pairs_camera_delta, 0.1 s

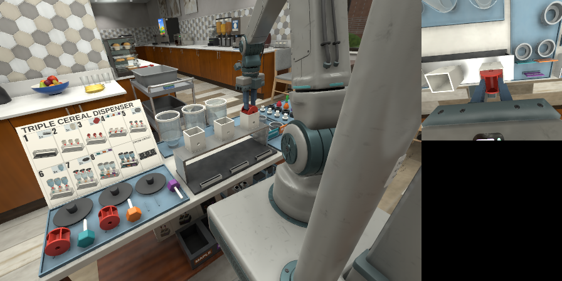R 162 -147 790, 8 86 50, 84 -33 43, 27. Base. Camera 502, -7 -86 -50

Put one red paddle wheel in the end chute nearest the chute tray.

position x=+2 y=+15 z=+9 rotation rx=+0.1 ry=+0.0 rz=+0.0 grip=-7 | base forward=+0 left=+0 turn_left=+0.0
